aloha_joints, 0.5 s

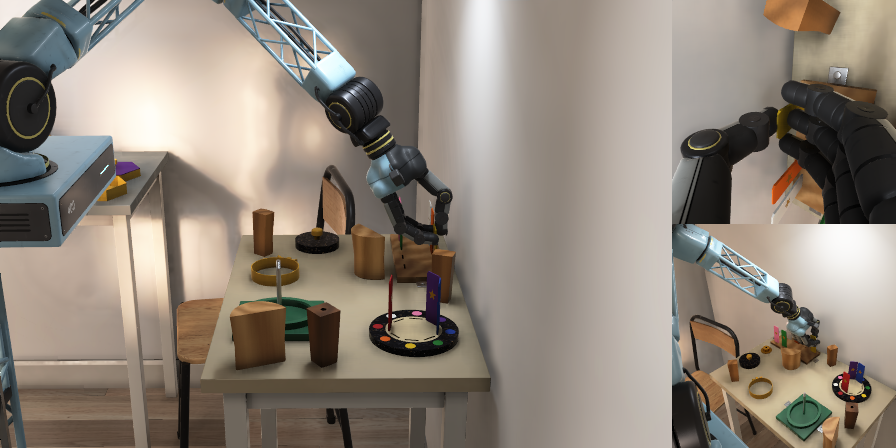R joints -66 60 -54 111 93 18 135, 758 243 899, 54 -11 -84, -84 2 -54, 3, tips 0 -13 175, 30 6 176, 0 13 179, -30 6 176. Torso joints 554. Camera 561 -1280 1462, 1 94 -34, 100 -1 -1
[-1.160, 1.047, -0.937, 1.935, 1.629, 0.315, 2.358, 0.02, 0.000, -0.013, 0.175, 0.030, 0.006, 0.176, 0.000, 0.013, 0.179, -0.030, 0.006, 0.176, 0.554]

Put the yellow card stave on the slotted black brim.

[-1.173, 0.959, -0.965, 1.988, 1.564, 0.361, 2.279, 0.00, 0.000, -0.006, 0.172, 0.030, 0.006, 0.176, 0.000, 0.003, 0.175, -0.030, 0.006, 0.176, 0.554]
